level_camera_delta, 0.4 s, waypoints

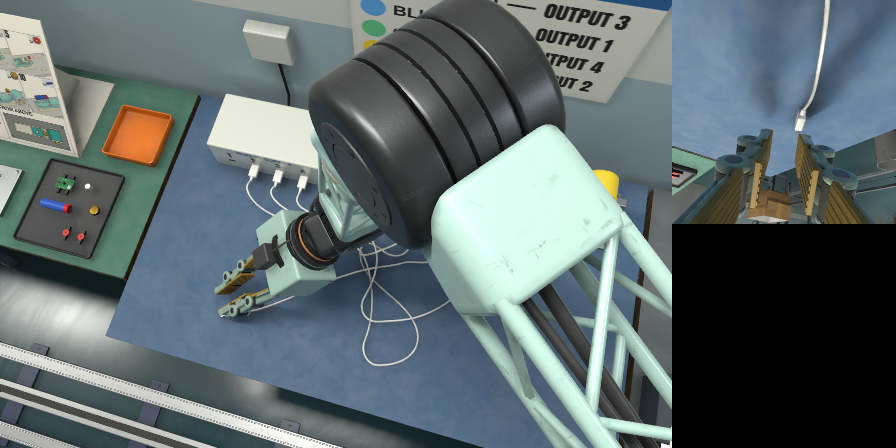R -280 1002 225, -70 69 -19, 26 -1 -97, 28. Base. Camera 1060, -8 94 34, 100 9 0

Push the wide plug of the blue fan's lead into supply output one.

R493516505501502499500 B500500500
